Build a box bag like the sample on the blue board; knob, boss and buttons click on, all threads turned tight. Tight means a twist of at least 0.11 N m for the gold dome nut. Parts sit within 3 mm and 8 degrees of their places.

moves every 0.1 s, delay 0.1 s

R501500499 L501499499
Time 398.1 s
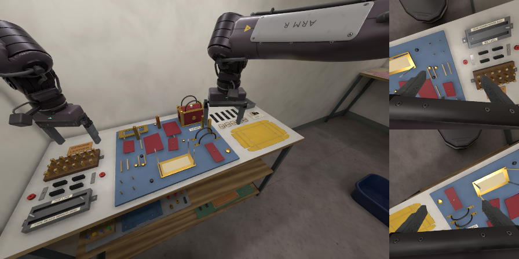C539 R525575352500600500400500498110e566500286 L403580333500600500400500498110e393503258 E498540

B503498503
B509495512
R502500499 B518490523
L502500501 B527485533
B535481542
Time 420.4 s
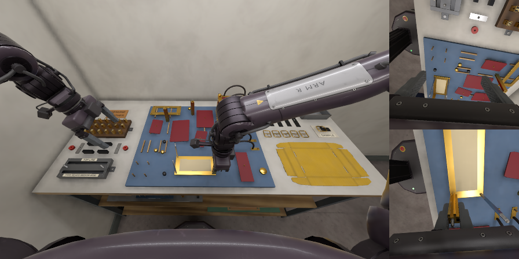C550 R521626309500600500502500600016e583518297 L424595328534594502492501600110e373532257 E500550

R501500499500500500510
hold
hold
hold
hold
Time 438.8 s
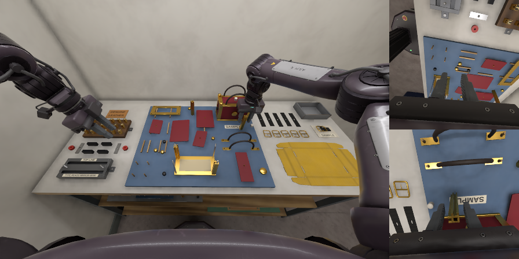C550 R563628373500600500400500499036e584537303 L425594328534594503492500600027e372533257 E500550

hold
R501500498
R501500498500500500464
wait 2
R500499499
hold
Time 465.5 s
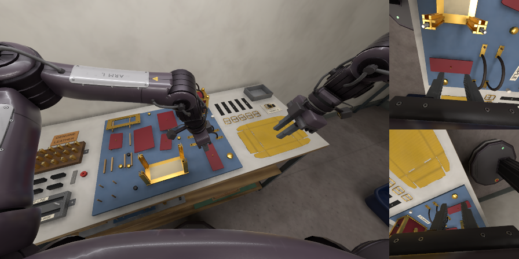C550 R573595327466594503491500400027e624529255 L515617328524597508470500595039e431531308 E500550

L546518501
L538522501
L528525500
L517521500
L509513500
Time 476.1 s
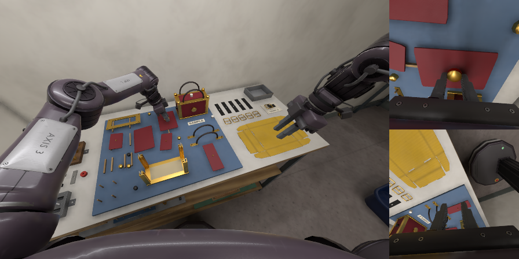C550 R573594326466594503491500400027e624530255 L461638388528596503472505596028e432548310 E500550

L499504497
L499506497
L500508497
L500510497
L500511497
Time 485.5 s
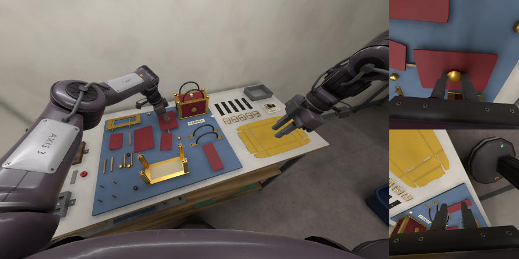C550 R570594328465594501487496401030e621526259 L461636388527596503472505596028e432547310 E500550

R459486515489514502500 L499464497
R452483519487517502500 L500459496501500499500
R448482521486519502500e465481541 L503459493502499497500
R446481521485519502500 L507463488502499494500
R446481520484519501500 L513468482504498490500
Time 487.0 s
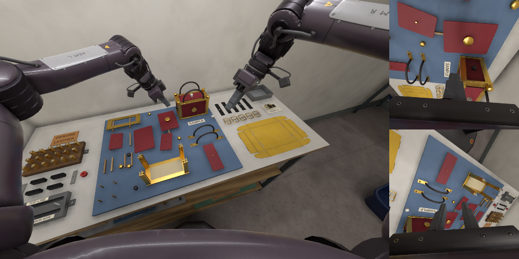C550 R531580345458589483444459428030e597516287 L467607381540591512468502595000e411534302 E500550

R516505492505495500500 L491523505497500503500
R524507489507492500500 L487533508496499505500
R532510486509489500500 L485537510496499506500
R539512483511487499500 L485535509496500505500
R544513481513485499500 L489525505497500504500
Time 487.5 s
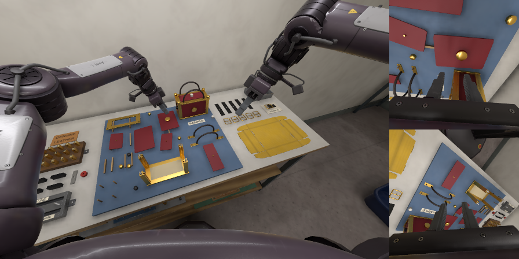C550 R543584339460591489455470416030e609518277 L461623386533594506468505594039e424542308 E500550

R546514480514484499500e527511468 L493514502
R544513479513484498500e523511468
R540512481511485497500e519513472 L498501498
R532510485509488497500 L499500498500500501500
R525508489507490498500
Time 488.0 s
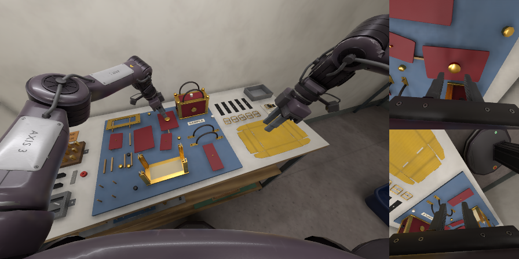C549 R567592330464593500482493402030e622527259 L458629388530595504467506594039e428545310 E500550

R517505493505493498500
R509503495503496499500
R503500496
hold
R499499499500500499500
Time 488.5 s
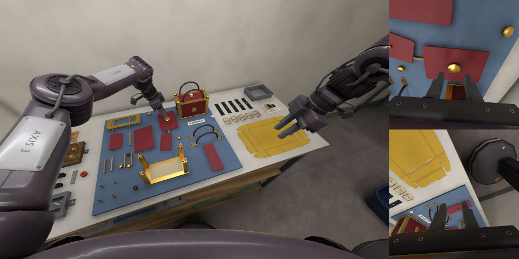C550 R574594327465594503491500400030e624530254 L458629388529596504467506594039e428545310 E500550

hold
hold
hold
L500500498
L500502498500500501500
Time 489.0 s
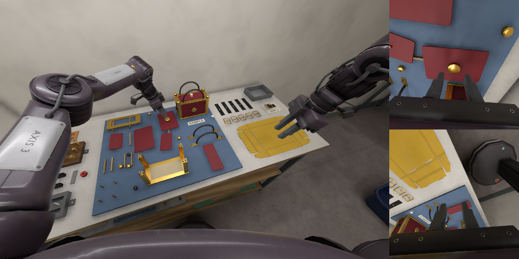C550 R574594327466594503491500400030e624530255 L458629388529596504467506594039e429545310 E500550

L501504497
L502507498499500501500
L503511498
L504514498
L504515498
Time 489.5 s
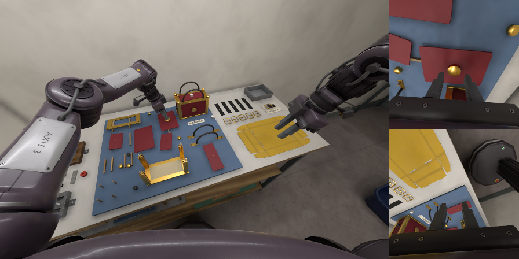C550 R574594327466594503491500400030e624530255 L460634389528596503467507594039e432547310 E500550

L503512498
L501507497
L500503497
hold
hold
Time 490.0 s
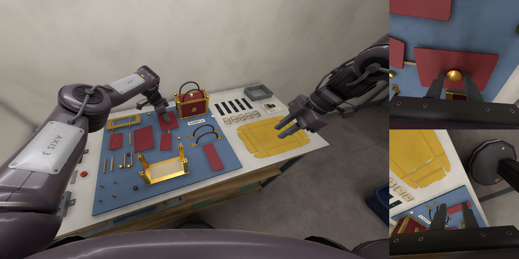C550 R574594327466594503491500400030e624530255 L461639389528596503467507594039e435551311 E500550

L499499497500500501461
hold
hold
hold
hold
hold
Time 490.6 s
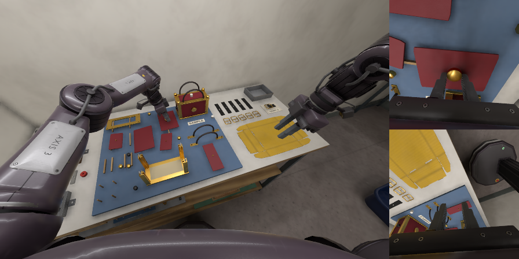C550 R574594327466594503491500400030e624530255 L461639389527596503467506594028e435551311 E500550

hold
hold
R494497500499502500500 L499495497
R488495503497504501500 L499490497
R478493507495507502500 L498481497
R469490511492511502500 L498473497
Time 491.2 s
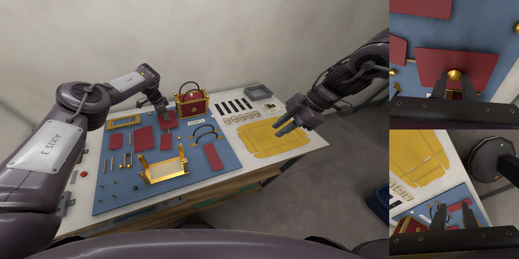C550 R569593329465594501484495401030e622527258 L461634389527596503467506594028e434548311 E500550

R459486516489515502500e476476534 L499464497500500499500
R451483519486517502500 L500459496
R447482520485518502500 L502459493501499497500
R446482520485519502500 L507463488503498494500e471479491
R446482521484520501500 L513468482505498491500e453485485
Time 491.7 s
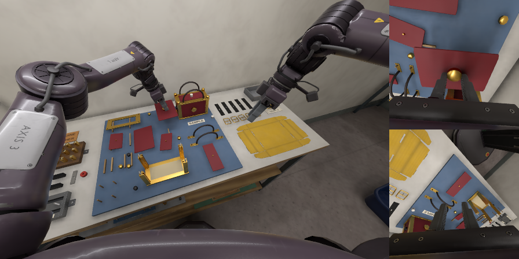C550 R543584340460591489455470416030e606517279 L463614387531595506466506594028e424536307 E500550

R445481520484519500500e451489538 L520472477508497487500e446497480
R446482520484518500500e446489533 L525475473509496483500
R449483519485518499500e444493529 L529478469510496480500
R457485516487515499500e448495522 L531480468511496480500
R467488512489512499500e454496515 L532480468511496480500
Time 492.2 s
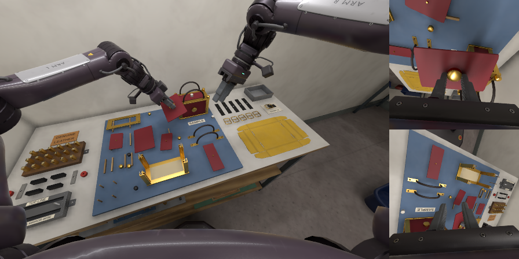C550 R517575351456587477432451445030e584512293 L476602374555581523461501592028e399538296 E500550

R480492508493508499500 L533479467511496479500
R489495505496505500500 L532480467511496479500
R496498501 L531480468510497480500
L528481470509497481500
L523484475508498484500
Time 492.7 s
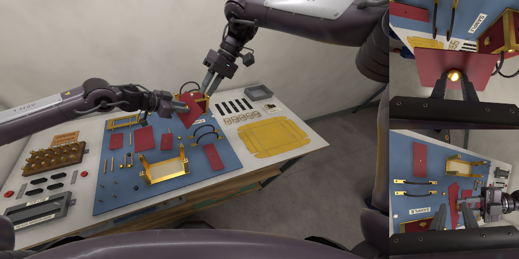C550 R508572355454585473426447459030e569511298 L492590357577548541453499588028e382551280 E500550

L518487480506498487500
L512491486504499491500
L507494492503500495500
L504497496
hold
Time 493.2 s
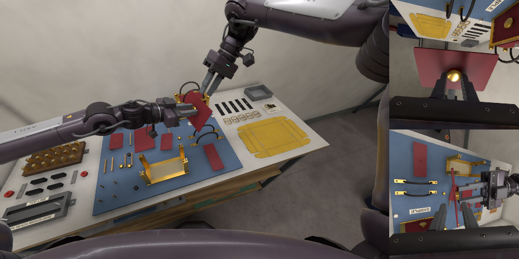C550 R509572355454585473426447459030e569511298 L499585349583530547451500587028e378556275 E500550

L501499498500500500500
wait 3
L502500499
R502500497 L504500500e502497505
R503500497
hold
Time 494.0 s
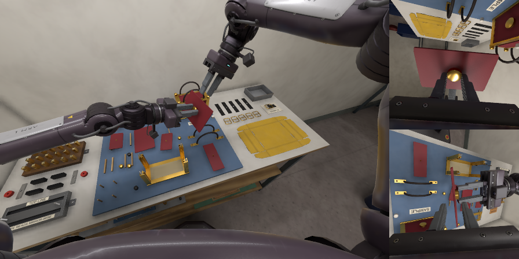C550 R509572355454585473426447458030e570511298 L500585349583530547451500587028e379556275 E500550

R501499498
hold
R500500498
R499503497
R497507496
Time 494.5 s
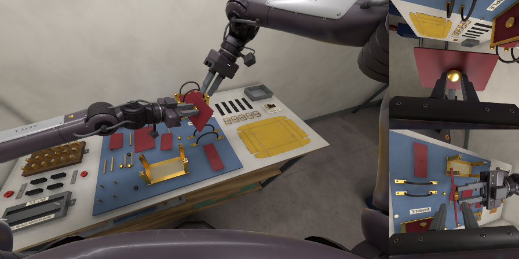C550 R509572355454585473426447458030e570511298 L500585349583530547451500587028e379555275 E500550

R494512495
R492515493500500499500
R491517493500499499500
R491515493
R494511495
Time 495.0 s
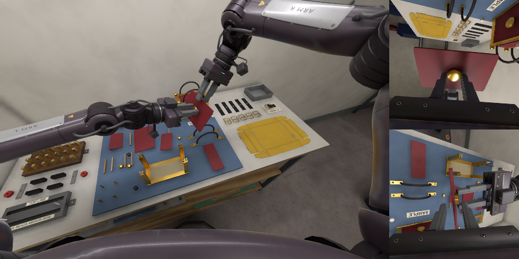C550 R505579353455585473426447458030e572516300 L500585349583530547451500587028e379555275 E500550

R497506496500500500500
hold
R501500498
R501500498500500500470
hold
hold
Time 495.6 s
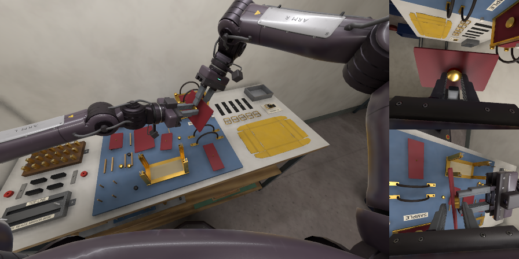C550 R503583352455585473426447458030e572518301 L500585349583530547451500587028e379555275 E500550

hold
hold
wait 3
L501499499500500500511
hold
hold
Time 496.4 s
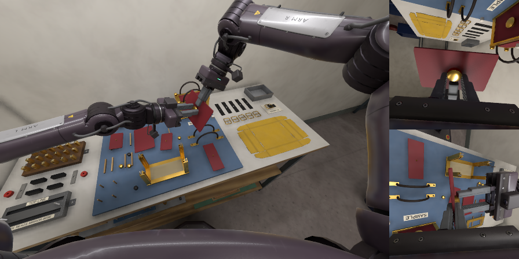C550 R503583352455585472426447458003e572518301 L500585349583530547451500587028e379555275 E500550

hold
hold
hold
hold
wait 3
L496498496
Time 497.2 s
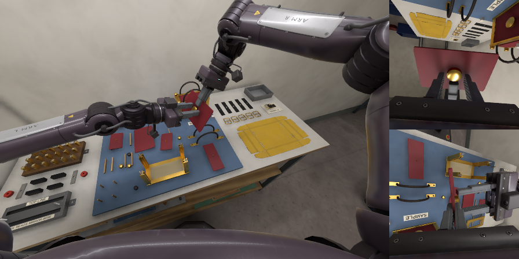C550 R503583352455585473426447458003e572518301 L500585350583530547451500587039e379555275 E500550

L490497493
L482495488500500502500
L473494485500501504500
R499499495502498500500 L464498485498503510500
R496500490504495500500 L456504485496505516500
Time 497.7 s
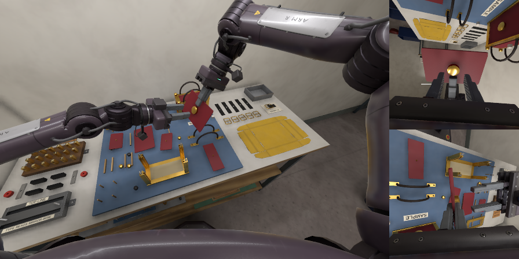C550 R503583351455585473427448456003e573518301 L487584344581537545452498588039e373552263 E500550

R491501484507490499500 L452508486495507519500
R487502478511484498500 L449510486494508521500
R482502470514479497500 L447510486493508521500
R479502465516475497500e494484493 L447509485493509521500
R477502462516473496500 L447509485493509522500
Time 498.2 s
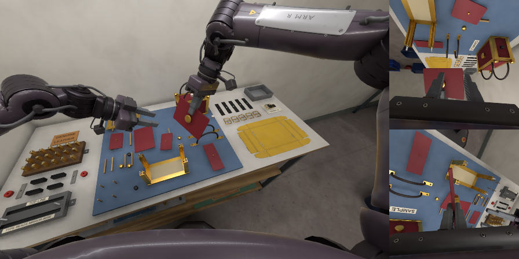C550 R494584338467592480445464424003e573513298 L458589336567569528468492594039e370548254 E500550

R477503462515472495500 L447509485493510521500
R477502462513471494500 L449508485492510520500e503489512
R477502463512471494500 L453507486492509518500
R480502467510474494500 L464504489494508514500e504487511
R484501471508478494500 L476503492496506510500e505482508
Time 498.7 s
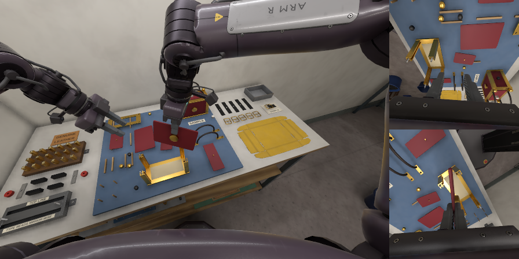C550 R482586320485598490487488402003e563505295 L433593330545589510485496599039e371544257 E500550

R485501473507479495500 L482502494497504508500e504478503
R484503472506478494500 L486501495497503507500e504480503
R484505473505479493500 L490500496498502505500e504486504
R489509482504486495500 Le502493502
R495512491502493498500 L499500499
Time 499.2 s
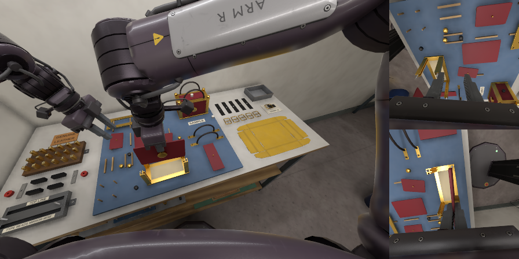C549 R472588306499600499526500404003e547498289 L425594328534594503491500600039e372535258 E500550

R500511496
R502507499
R502503499
hold
hold
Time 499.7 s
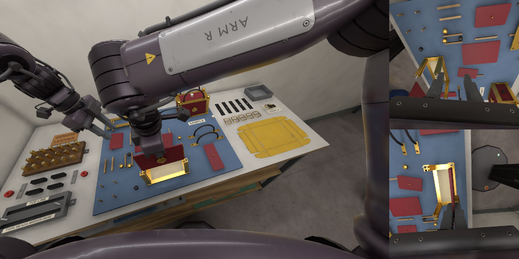C550 R472593305500600500530500405003e544499289 L425594328534594503491500600039e372535258 E500550

hold
hold
R502499500
R502499501
R502499500 L502499499
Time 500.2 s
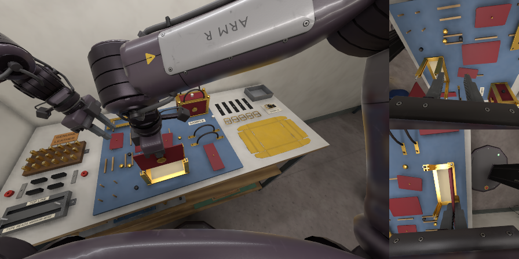C549 R472593305500600500530500405003e544499290 L425594328534594503491500600039e373535258 E500550

R502499499
L501499499
hold
R501499499
R501500499
R501501498
R501502498
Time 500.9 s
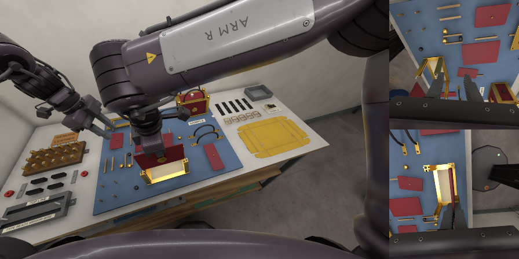C549 R472593305500600500530500405003e544499290 L425594328534594503491500600039e373535258 E500550

R501504498
R501505498
R501504498
R501504498
R501505498
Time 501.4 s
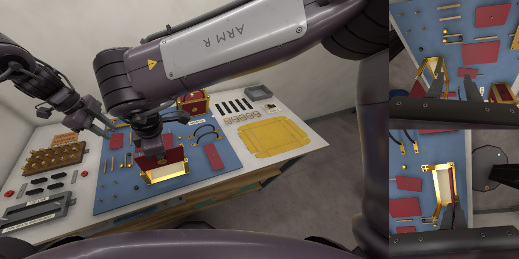C549 R472596305500600500530500405003e543501291 L425594328534594503491500600039e373535258 E500550

R501505499
R501504499
R501504499500500501500
R502505499e498501501
R502504499
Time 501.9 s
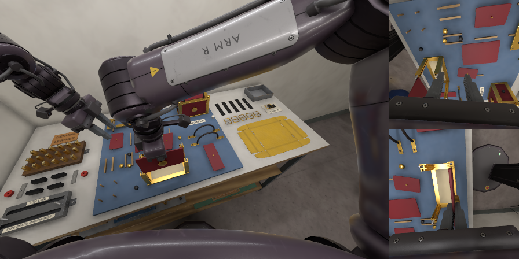C549 R472599305500600500530500405003e543502292 L425594328534594503491500600039e373535258 E500550

R501502498
R501501498
hold
hold
hold
R501501499
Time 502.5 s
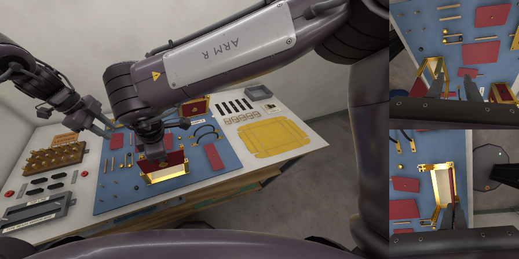C549 R472600305499600500530500405003e543502292 L425595328534594503491500600039e373535258 E500550

R501505499
R501510499
R501515499
R501520499
R501525499
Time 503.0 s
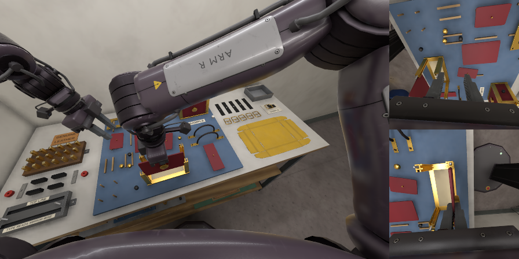C549 R472607305500600500530500405003e541506295 L425595328534594503491500600039e373535258 E500550

R501527498500500500500
R501526499
R501521499e492510504
R502517499
R501511498
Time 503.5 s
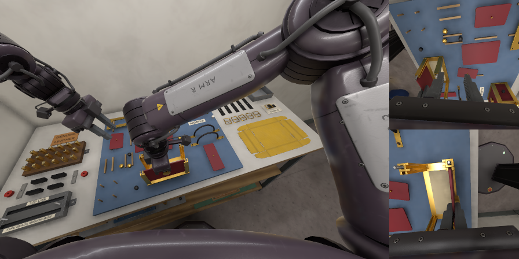C549 R472620305500600500530500405003e538512298 L425594328534594503491500600039e373535258 E500550

R501506499
R501502499
R501500499500500500514
hold
hold
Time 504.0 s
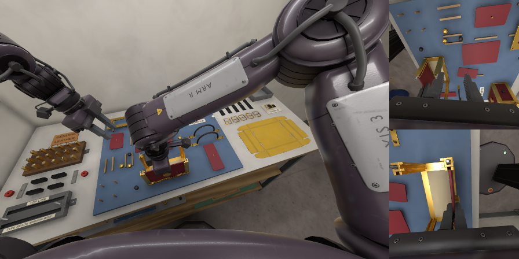C549 R472622305500600500530500404003e537513298 L425594328534594503491500600039e373535258 E500550

hold
hold
hold
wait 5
R501500498
hold
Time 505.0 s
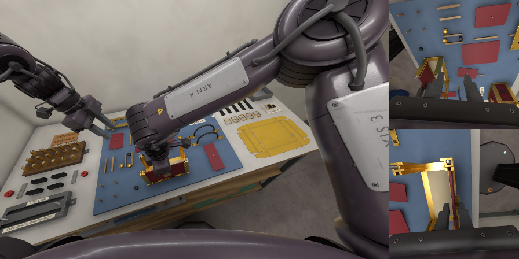C549 R472622305500600500530500404017e537513298 L425594328534594503491500600039e373535258 E500550

hold
R501499499
R501498499 L501499499500501500540
R501494499 L502501500501503501540
R501488499 L503505501502506502540
R501479499 L505510504503511503540
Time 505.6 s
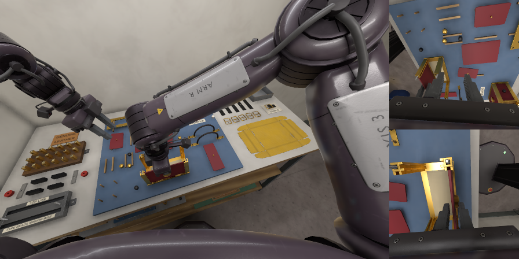C549 R472621304500600500530500404017e537513298 L425595328534594503493499600042e373535258 E500550

R503471500 L507516506505516505540
R510468501 L509522509507521507539
R520470503500501501500e523483493 L511526511507526508500
R536479507500503503500e541486496 L512529513507530509500
R551489510500505505500e557493498 L512530514507532509500
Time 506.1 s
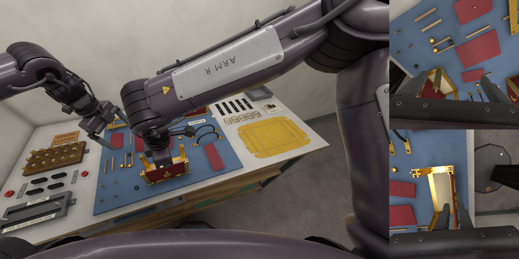C549 R478606306498600500529501404017e552504295 L429607334523597502534490593110e379531270 E500550

R558493512500507506500e564499495 L513531514505532509500
R558493512500507505500e563502489 L512530513504532509500
R557493511500506505500e561505483 L510529512504531508500e524496530
R556493510500506505500e560507478 L509527511503529507500e523502528
R557493510500506505500e557510473 L508522510502524506500e519509525
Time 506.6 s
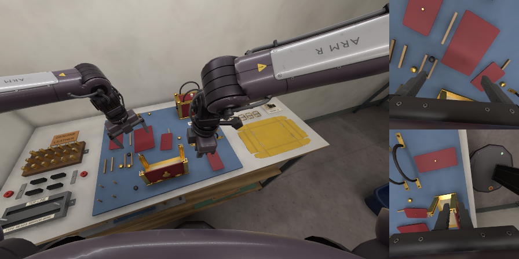C550 R508602312487599501516503401017e587505286 L434624341507600500583494555110e390530285 E500550

R557494511499507505500e553514470 L507518507501519505500
R557493512499507506500e550521468 L505512504500513504500
R557493512499506506500e547531470 L503506502500508502500
R557493512499506505500e541537473 L502502501
R557493512499507505500
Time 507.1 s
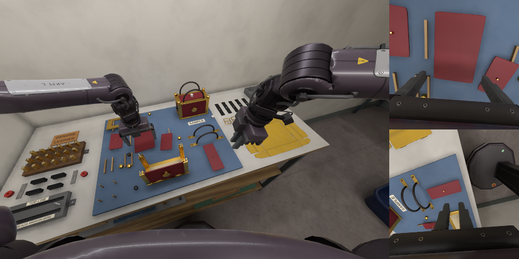C550 R537598319477597502505503400017e611515271 L437632345500600499595500530110e395532292 E500550

R555493512499507505500
R552493511499506504500
R545494509499505503500 L499499499
R536495508499504503500
R524496506
